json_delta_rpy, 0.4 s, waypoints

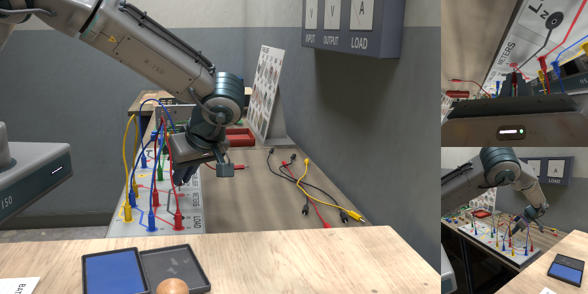R 501 11 66, -44 46 -77, -72 -69 0, 10. Base. Camera 695 -800 354, -13 96 -26, 99 14 -1

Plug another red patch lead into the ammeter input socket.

{"arm": {"position": {"x": -0.1, "y": 1.1, "z": -7.8}, "rotation": {"roll": 0.0, "pitch": -0.1, "yaw": 0.0}, "grip": 0.06}, "base": {"forward": -0.2, "left": 0.0, "turn_left": 0.0}}
